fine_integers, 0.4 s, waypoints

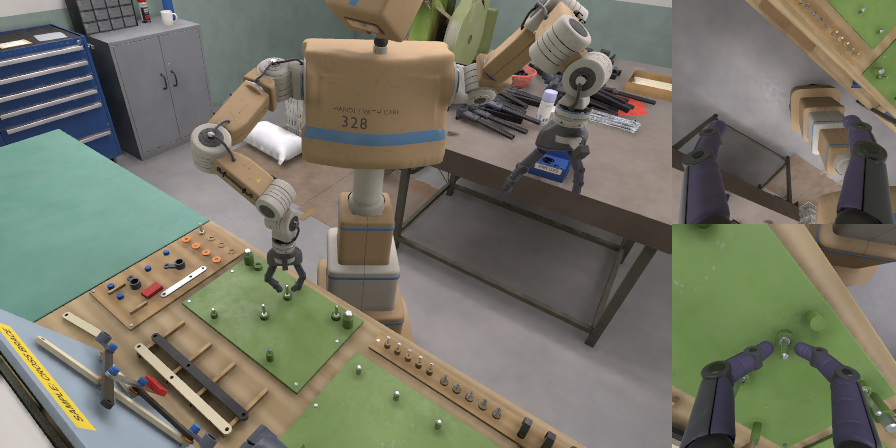R 360 -247 41, 1 0 -100, -10 100 0, 22, tips 0 -19 146, 0 19 147. L 446 309 434, 0 0 -100, 0 -100 0, 126, tips 0 75 146, 0 -74 147. Base. Camera 1176 -151 900, -79 3 -61, 2 100 3
35956,-24671,4137,-1491,31236,13,2197,0,-1949,14571,0,1908,14692,44596,30925,43392,31411,-4,-38,12610,0,7455,14602,0,-7404,14655,0,0,0

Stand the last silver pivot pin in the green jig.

33214,-27523,7539,-3099,31118,39,2232,0,-1976,14578,0,1992,14702,44603,30938,43385,31409,-2,-19,12610,0,7455,14602,0,-7404,14655,16,14,2
